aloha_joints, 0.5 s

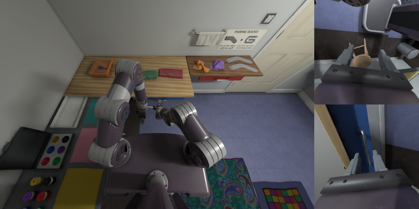R joints -29 82 65 13 -142 44 76, 554 -24 737, 87 -1 -49, -49 0 -87, 38. L joints -16 49 17 111 2 16 102, 324 110 870, -22 5 -97, -97 4 22, 74. Torso joints 793. Base. Head 0 60. Camera 10 0 1655, 50 0 -87, 0 -100 0
[-0.284, 0.850, 0.304, 1.945, 0.037, 0.272, 1.775, 0.78, -0.506, 1.430, 1.130, 0.230, -2.476, 0.766, 1.326, 0.40, 0.793, 0.000, 0.000, 0.000, 0.000, 1.049]

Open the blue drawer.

[-0.283, 0.850, 0.304, 1.944, 0.037, 0.273, 1.775, 0.78, -0.466, 1.657, 0.854, 0.173, -2.454, 0.671, 1.247, 0.40, 0.793, 0.000, 0.000, 0.000, 0.000, 1.049]
